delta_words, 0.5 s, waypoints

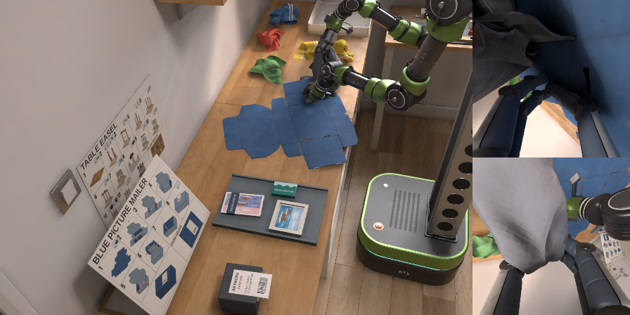R 265 1003 1651, -48 80 -36, 18 -32 -93, 0, tips 0 -8 145, 12 2 146, -12 3 148. L 200 1199 1608, -28 64 71, -33 63 -70, 0, tips 0 -1 142, 12 -14 149, -12 -4 147. Base. Camera 1221, -7 70 72, 100 10 0

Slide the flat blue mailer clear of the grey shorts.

R left 5 up 23 near 1 tipleft 1t500522487i500482490m500480489 L right 5 down 21 near 2 tipnear 2t500500501i500515496m500507497 B500500500
